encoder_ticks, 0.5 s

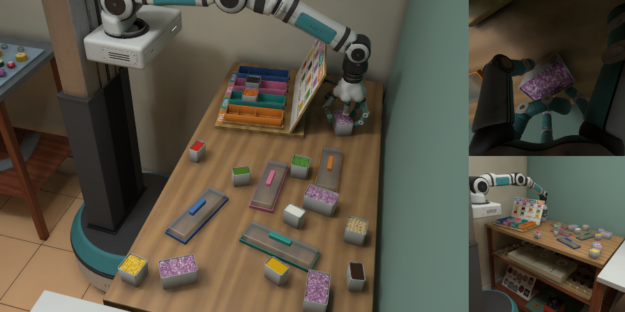R joints -4 75 39 0 66 -17, 796 57 46, 0 0 -100, 93 36 0, 72, tips 0 -45 147, 110 -36 130, 26 35 147, -25 35 146, 20 7 94. Torso joints 770. Base. Camera 823 -1297 954, -22 74 -64, 95 30 2
1998,2903,2493,2047,2796,1860,72,0,-45,147,110,-36,130,26,35,147,-25,35,146,20,7,94,770,0,0,2048

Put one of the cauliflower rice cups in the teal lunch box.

1998,2903,2493,2047,2796,1860,37,0,-31,146,112,-37,128,16,21,146,-15,21,146,20,7,93,770,0,0,2048
